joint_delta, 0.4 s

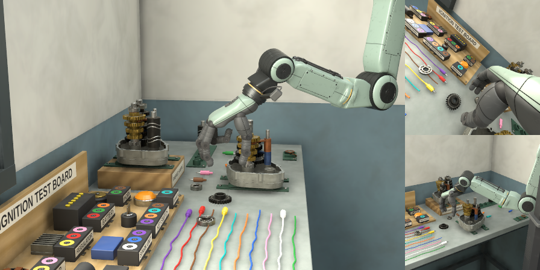R joints -64 4 107 -17 -78 27, 341 443 103, 0 -1 -100, 81 59 0, 62, tips 20 15 149, 31 97 150, 8 97 150, -13 48 80. Torso joints 788. Base. Camera -427 1607 457, 57 -79 -21, -81 -59 0

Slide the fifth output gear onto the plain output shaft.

R488517399499592518501t500501500i500500500m500500500r500500500 B500500500
